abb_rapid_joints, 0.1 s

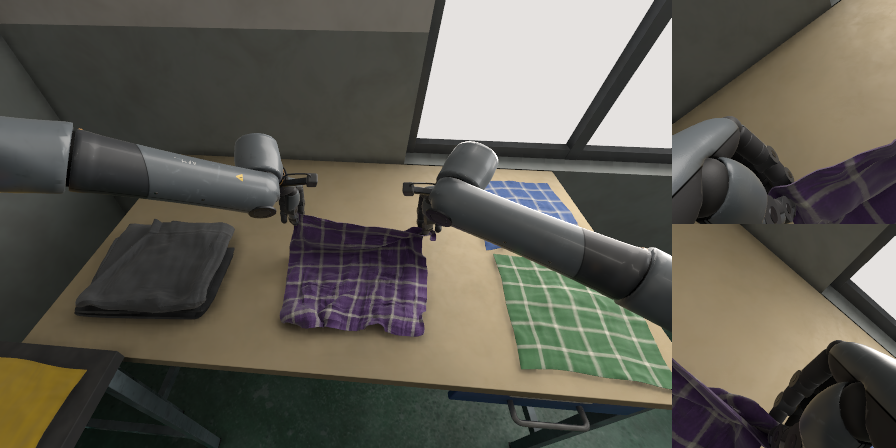R joints 53 54 -58 105 49 -75 60, 633 -153 868, -18 -1 -98, 98 0 -18, 0, tips 17 41 122, 24 56 124, 6 58 125, -13 51 121. L joints 95 62 -111 106 68 -43 79, 635 143 867, -18 -8 -98, -98 0 18, 0, tips 15 -46 121, 24 -57 124, 6 -56 123, -13 -51 121. Torso joints 605. Base. Head 5 45. Camera 151 7 1362, 69 6 -72, 9 -100 0
T_ROB_R: MoveAbsJ [52.8,54.2,-57.6,104.6,48.8,-75.2,60.3], vmax, fine, tool0;
T_ROB_R: g_MoveTo 0.0;
T_ROB_R: Set_thumb [16.7,41.5,121.7];
T_ROB_R: Set_index [24.3,56.1,124.4];
T_ROB_R: Set_middle [5.6,58.1,124.9];
T_ROB_R: Set_ring [-12.9,51.1,120.6];
T_ROB_L: MoveAbsJ [95.0,61.8,-110.6,106.3,67.6,-43.2,78.8], vmax, fine, tool0;
T_ROB_L: g_MoveTo 0.0;
T_ROB_L: Set_thumb [15.4,-46.2,120.7];
T_ROB_L: Set_index [24.4,-56.6,124.4];
T_ROB_L: Set_middle [5.6,-55.8,123.3];
T_ROB_L: Set_ring [-13.0,-51.3,120.8];
Set_torso [604.5];
Set_base [0.0,0.0,0.0];
Set_head [4.9,45.0];

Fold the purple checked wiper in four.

T_ROB_R: MoveAbsJ [53.0,53.6,-57.9,103.6,48.9,-74.9,59.9], vmax, fine, tool0;
T_ROB_R: Set_thumb [19.9,63.0,111.3];
T_ROB_R: Set_index [23.4,40.9,118.2];
T_ROB_R: Set_middle [5.6,48.4,120.5];
T_ROB_R: Set_ring [-13.0,51.0,120.7];
T_ROB_L: MoveAbsJ [94.7,61.1,-110.6,105.2,68.2,-42.9,78.2], vmax, fine, tool0;
T_ROB_L: Set_thumb [19.7,-65.1,111.8];
T_ROB_L: Set_index [23.4,-41.8,118.0];
T_ROB_L: Set_middle [5.6,-49.9,120.4];
T_ROB_L: Set_ring [-13.1,-51.7,120.8];
Set_base [7.0,0.0,0.0];
Set_head [5.0,45.0];
